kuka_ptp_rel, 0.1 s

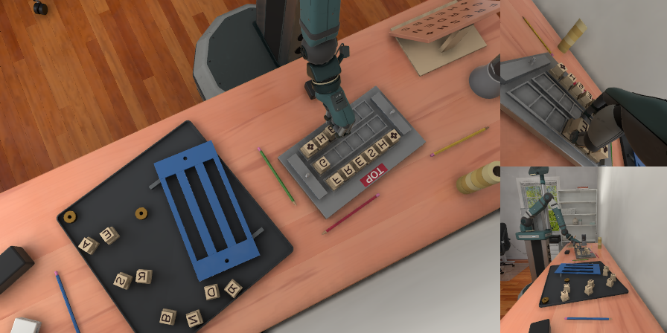R joints -88 45 119 -27 -10, 68 533 809, 11 11 -99, -11 99 9, 12, tips 16 28 124, 15 66 125, 6 44 70. Torso joints 637. Base. Camera 413 768 1849, -10 -22 -97, -90 44 0

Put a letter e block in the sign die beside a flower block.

PTP_REL {A1 0.10, A2 -0.02, A3 -0.07, A4 0.33, A5 0.17}
GRIP(0.0)
